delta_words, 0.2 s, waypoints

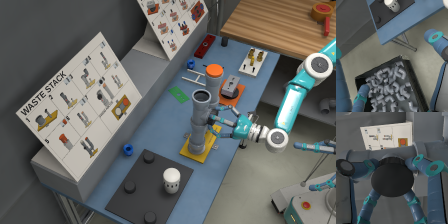R 156 926 782, -89 1 46, -36 61 -71, 48, tips 0 -31 122, 32 0 123, 0 30 123, -30 0 123. L 371 784 499, -69 71 16, 23 0 97, 107, tips 0 61 123, 94 0 110, 0 -60 123, -96 0 109. Base. Camera 1149, 0 75 66, 100 0 0

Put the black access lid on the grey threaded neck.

R away 2 tipnear 46 tipleft 24 close 15t500517493i465509484m500464480r534508483 L right 0 ccw 1 open 1i502500498m500499500r500500500 B500500500
